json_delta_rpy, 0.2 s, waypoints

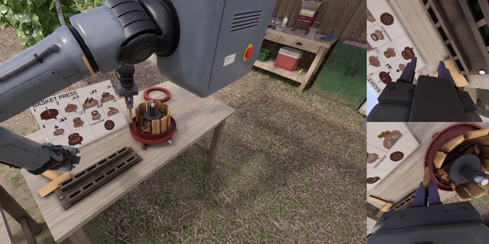R 438 23 1004, -1 1 -100, -47 -88 -1, 11. L 371 375 907, 55 -30 -78, -47 66 -58, 56. Base. Camera -317 477 1610, 49 -60 -63, -73 -68 8

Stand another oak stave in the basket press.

{"right": {"position": {"x": -12.4, "y": -21.4, "z": -17.0}, "rotation": {"roll": -0.6, "pitch": -0.4, "yaw": -2.1}, "grip": 0.00}, "left": {"position": {"x": -2.5, "y": 50.7, "z": -10.2}, "rotation": {"roll": -1.4, "pitch": 9.4, "yaw": 16.9}}}
